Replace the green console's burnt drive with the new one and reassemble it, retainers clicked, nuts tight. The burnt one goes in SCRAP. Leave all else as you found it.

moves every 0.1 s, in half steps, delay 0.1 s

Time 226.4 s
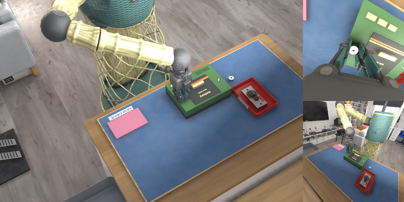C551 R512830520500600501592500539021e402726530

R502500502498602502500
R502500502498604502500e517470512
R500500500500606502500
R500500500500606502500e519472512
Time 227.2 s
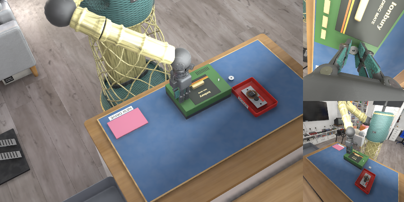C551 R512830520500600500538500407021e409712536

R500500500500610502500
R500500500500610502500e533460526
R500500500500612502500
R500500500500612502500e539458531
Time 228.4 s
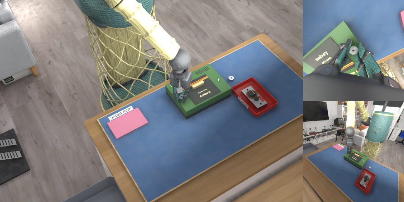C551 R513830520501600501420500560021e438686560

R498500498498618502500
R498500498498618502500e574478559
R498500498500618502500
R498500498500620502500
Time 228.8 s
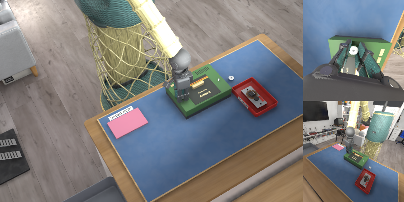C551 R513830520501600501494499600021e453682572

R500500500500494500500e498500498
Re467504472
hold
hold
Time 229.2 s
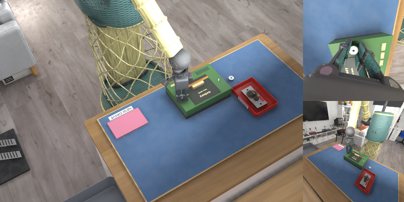C551 R513830520501600501493499600021e453682572

R500500500500498502504
R500500500500498500517
hold
hold
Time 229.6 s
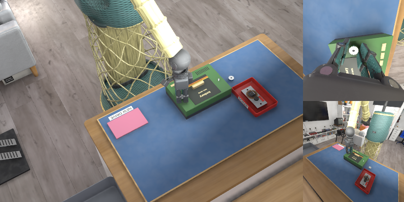C551 R512830520501600501492499600038e452682571

hold
hold
R500488500500486500500
R500472500500466500500
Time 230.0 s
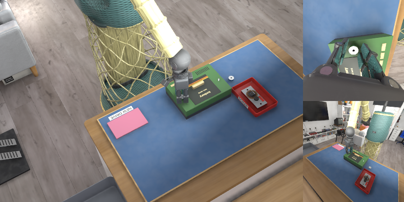C551 R513830520501600501488499599038e451681571

R513464510500446500500
R534468522500430500500e471498487
R555478532500416500500e480510480
R568488540500402500500e491520475
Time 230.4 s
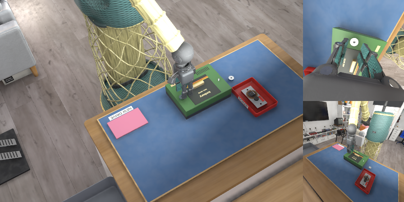C551 R519823524501600501441500581038e446681569

R575496545500396500500e499530470
R577498547500394500500e504536466
R577500547500394498500e510540467
R577502547500394498500e514544467
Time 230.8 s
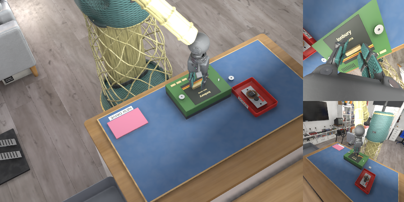C551 R535822534500600500401500514038e447688562

R577502545500394498500e518550470
R577500547500394500500e523552472
R577502547500394500500
R577504547502394500500
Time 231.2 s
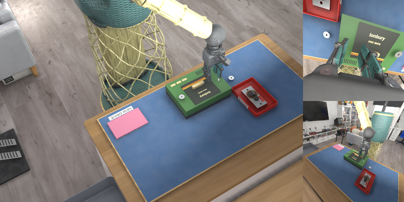C551 R552822544499600500421499439038e452699557

R575514547502392500500e537562478
R571524544502394498500e539568478
R562542537500408498500e542570485
R551558532500426498500
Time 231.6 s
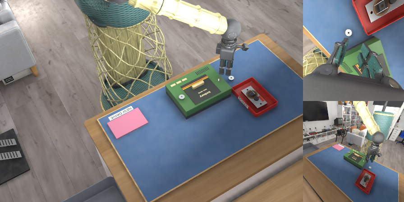C551 R567828554499600500485500401038e462713553

R534564522500452498500
R515560510
R502546502
R498528500
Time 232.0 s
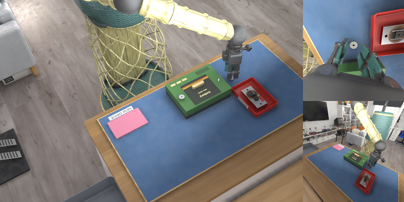C551 R572840557499600500506500400038e468722552

R500514500500500500500
R500506502
R500502500
hold
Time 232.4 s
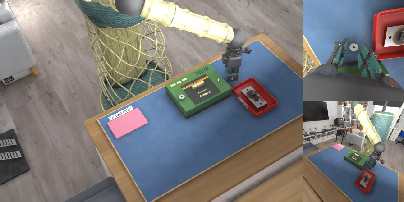C551 R572842557499600500507500400038e469723552

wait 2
R500502500e496506496
R502508500500502498500
R502510500
R502510502
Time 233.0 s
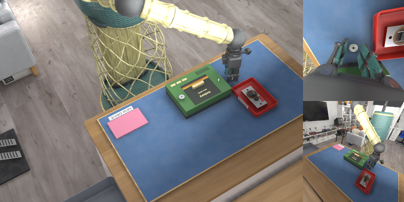C551 R572844556500600500506500400038e468725552

R502510502
R500512500
R500512500
R500508500
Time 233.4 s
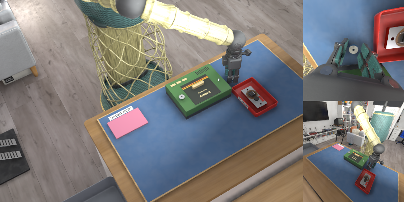C551 R572846557500600500506500400038e469726552

hold
hold
R498500502500500500477
hold
R500500500
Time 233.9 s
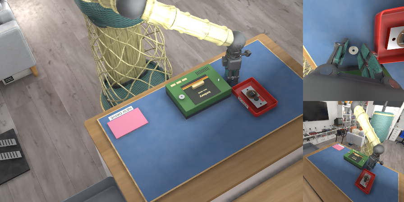C551 R572847557500600500506500400028e469726552

hold
R500498500
R500486500500484500493
R500470500500464500504
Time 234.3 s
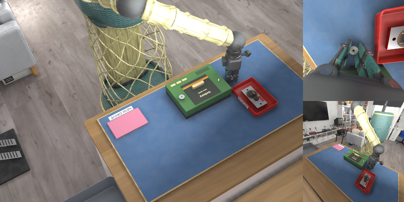C551 R572846557500600500507500400021e469726551

R500460500500434500500e478502483
R500456502500408500500e472512477
R500456502500398500500e474512479
R500456500500396500500e476512481
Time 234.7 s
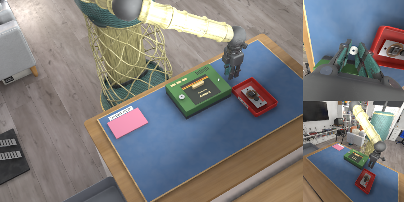C551 R572838557500600500558500419021e464727547

R500456500500396500500e478510483
R498456498500396500500e474524477
R496458498500396500500e472524477
R493460495500398500500e476516481
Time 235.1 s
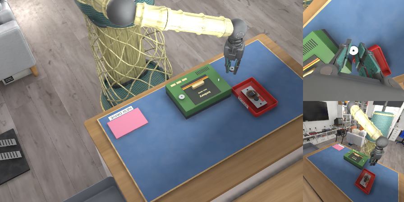C551 R572828556500600500599500483021e458731543

R491458495500398500500e478508485
R487460492500396500500e476508485
R483464490502396500500e476508485
R478470485502396502500e470512482
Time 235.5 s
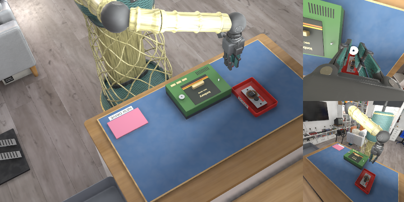C551 R569819555501600500582500557021e452732539

R474476481500396500500e464522478
R468484478500398500500e459534473
R463494476500400500500e457530475
R459502471500430500500e458520479
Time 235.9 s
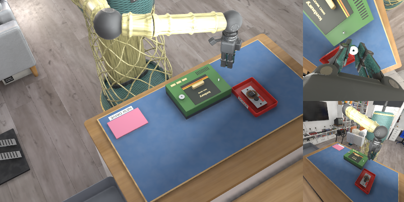C551 R563815550500600500519500598021e444738534

R459506471500470500500e460510483
R468510480e469506488
R479512488
R491512495
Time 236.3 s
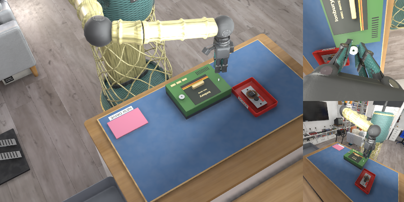C551 R555816545501600500496500600021e437740531

R498510498
R500506500
R500504500
hold
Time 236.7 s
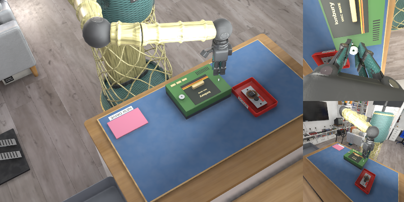C551 R554818544500600500496500600021e436740531

hold
hold
R502516498
R504534496
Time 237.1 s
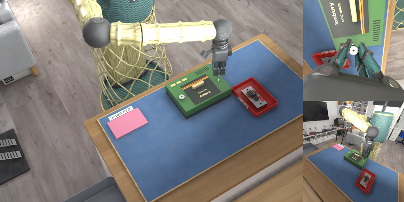C551 R555820544500600500496500600021e437741531

R504542496e510526497
R502538498e506524497
R500528502500500500500e506514499
R500516502e504512498
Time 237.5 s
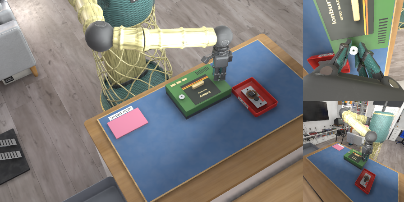C551 R555828543500600500496500600021e438745531

R500510502e500510498
R500508500e502502500
R500506500e502500500
hold
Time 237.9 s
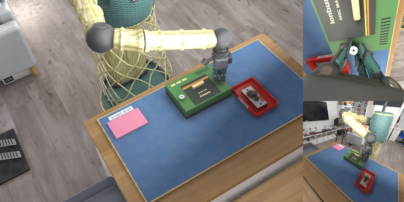C551 R555829543500600500496500600021e438746530

hold
hold
hold
R500502502500508500500
R500502502500542500500e504494502
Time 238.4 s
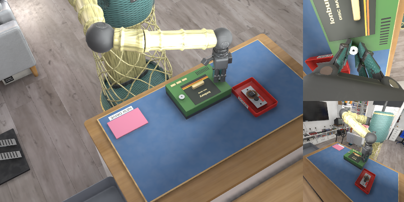C551 R555829543500600500499500600021e438746530

R500502500500580500500e504492502
R500502500500600500500
R500502500500604500500e507478507
R500502500500604502500e507482507
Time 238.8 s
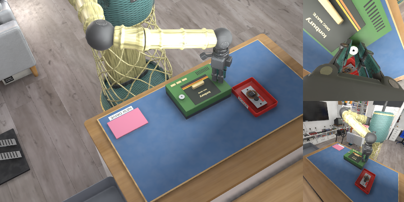C551 R555830543500600500561500579021e439743531

R500502500500604502500e504486504
R500502500500604500500
R500502500500602500500e507480507
R500502500500602502500
